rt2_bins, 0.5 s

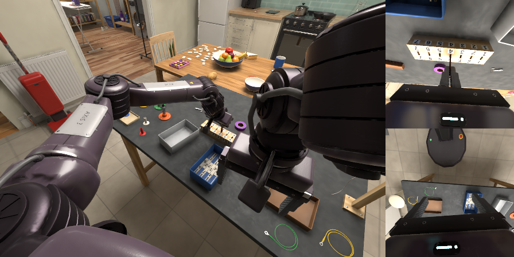R 307 18 321, 0 0 -100, 0 100 0, 110. L 698 210 97, 51 -9 -85, 17 99 0, 3. Camera 127 43 630, 62 36 -70, 50 -87 0

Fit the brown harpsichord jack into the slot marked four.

0 128 128 128 128 128 128 0 128 127 126 128 128 128 199
